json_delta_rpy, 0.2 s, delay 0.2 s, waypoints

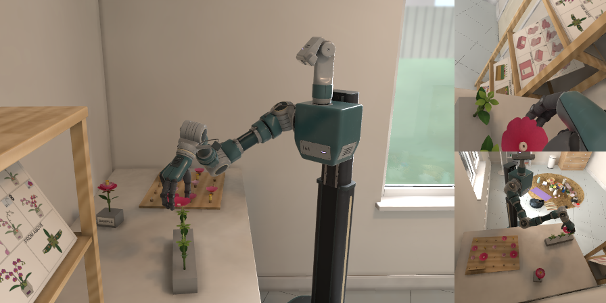R 667 -95 225, 1 0 -100, 97 24 1, 66, tips 15 7 124, 24 88 125, 6 87 125, -10 43 56, -22 42 51. Base. Camera 1376 856 727, -67 -69 -28, -72 69 0

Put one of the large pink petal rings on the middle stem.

{"arm": {"position": {"x": -2.1, "y": 1.5, "z": -7.4}, "grip": 0.54, "thumb": {"thumb_x": 0.4, "thumb_y": 8.0, "thumb_z": 0.0}, "index": {"index_x": -0.6, "index_y": -3.7, "index_z": 0.3}, "middle": {"middle_x": 0.2, "middle_y": -4.6, "middle_z": -0.4}, "ring": {"ring_x": -0.1, "ring_y": 0.2, "ring_z": -0.1}, "little": {"little_x": 0.3, "little_y": 0.0, "little_z": -0.1}}, "base": {"forward": 0.1, "left": -0.1, "turn_left": 0.0}}
